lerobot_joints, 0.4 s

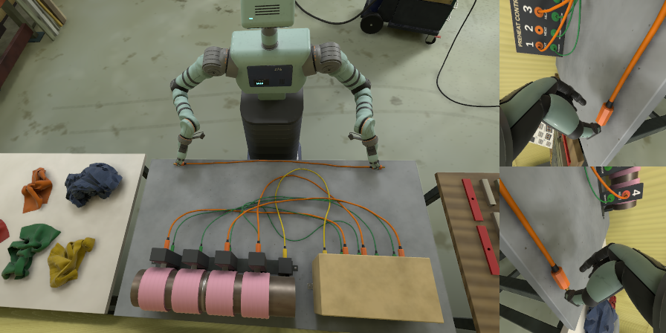R joints -12 50 0 130 35 -94 47, 343 -449 899, -2 -53 -85, 100 -4 0, 24, tips 13 14 104, 12 65 105, 5 36 62. L joints -12 39 12 125 36 -88 25, 350 484 899, 0 53 -85, -100 0 0, 24, tips 13 -14 105, 13 -65 106, 5 -36 62. Torso joints 294. Base. Camera 950 49 2059, -44 -11 -89, -6 99 -9
{"right_j1.pos": -12.0, "right_j2.pos": 50.1, "right_j3.pos": -0.1, "right_j4.pos": 130.0, "right_j5.pos": 35.3, "right_j6.pos": -94.3, "right_j7.pos": 46.6, "right_grip.pos": 30, "right_thumb_x.pos": 12.9, "right_thumb_y.pos": 13.9, "right_thumb_z.pos": 104.0, "right_index_x.pos": 12.4, "right_index_y.pos": 65.0, "right_index_z.pos": 105.3, "right_middle_x.pos": 5.2, "right_middle_y.pos": 36.3, "right_middle_z.pos": 61.9, "left_j1.pos": -12.1, "left_j2.pos": 39.2, "left_j3.pos": 11.5, "left_j4.pos": 125.1, "left_j5.pos": 35.9, "left_j6.pos": -88.3, "left_j7.pos": 25.5, "left_grip.pos": 30, "left_thumb_x.pos": 12.8, "left_thumb_y.pos": -14.2, "left_thumb_z.pos": 104.6, "left_index_x.pos": 12.9, "left_index_y.pos": -65.0, "left_index_z.pos": 105.6, "left_middle_x.pos": 4.9, "left_middle_y.pos": -36.4, "left_middle_z.pos": 62.1, "t1.pos": 293.8, "forward.pos": 0.0, "left.pos": 0.0, "turn_left.pos": 0.0}

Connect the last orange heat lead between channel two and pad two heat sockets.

{"right_j1.pos": -12.5, "right_j2.pos": 50.2, "right_j3.pos": 0.1, "right_j4.pos": 130.4, "right_j5.pos": 35.3, "right_j6.pos": -94.3, "right_j7.pos": 46.7, "right_grip.pos": 30, "right_thumb_x.pos": 12.7, "right_thumb_y.pos": 14.0, "right_thumb_z.pos": 104.0, "right_index_x.pos": 12.4, "right_index_y.pos": 64.8, "right_index_z.pos": 105.3, "right_middle_x.pos": 4.9, "right_middle_y.pos": 37.0, "right_middle_z.pos": 61.3, "left_j1.pos": -12.6, "left_j2.pos": 39.2, "left_j3.pos": 11.8, "left_j4.pos": 125.6, "left_j5.pos": 35.9, "left_j6.pos": -88.3, "left_j7.pos": 25.5, "left_grip.pos": 30, "left_thumb_x.pos": 12.6, "left_thumb_y.pos": -14.0, "left_thumb_z.pos": 104.6, "left_index_x.pos": 12.9, "left_index_y.pos": -64.8, "left_index_z.pos": 106.0, "left_middle_x.pos": 4.8, "left_middle_y.pos": -36.5, "left_middle_z.pos": 61.6, "t1.pos": 293.8, "forward.pos": 1.0, "left.pos": 0.1, "turn_left.pos": 0.0}
